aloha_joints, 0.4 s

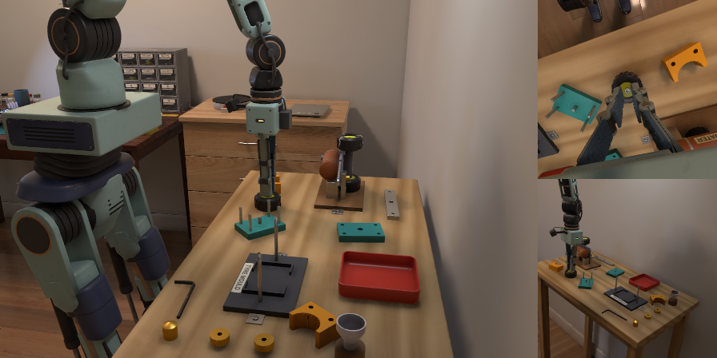R joints 10 34 19 128 -28 22 -149, 398 42 54, 0 1 -100, -1 100 1, 16. Torso joints 442. Base. Camera 664 -919 430, -25 91 -34, 97 26 -1
[0.178, 0.591, 0.323, 2.235, -0.480, 0.380, -2.604, 0.12, 0.442, 0.000, 0.000, 0.000]

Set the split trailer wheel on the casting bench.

[0.282, 0.467, 0.444, 2.238, -0.395, 0.509, -2.680, 0.53, 0.442, 0.000, 0.000, 0.000]
